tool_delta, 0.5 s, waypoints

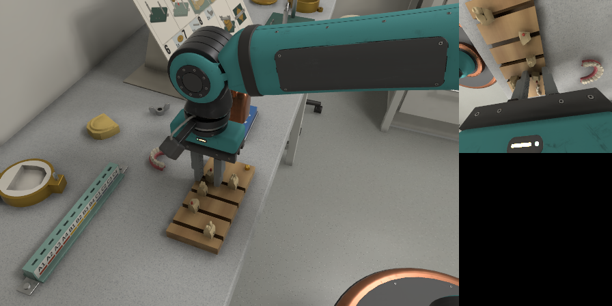R -25 489 441, 0 100 0, -93 0 36, 26. Camera 522, 2 70 71, 100 -3 0

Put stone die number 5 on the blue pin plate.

R500500500500500501482
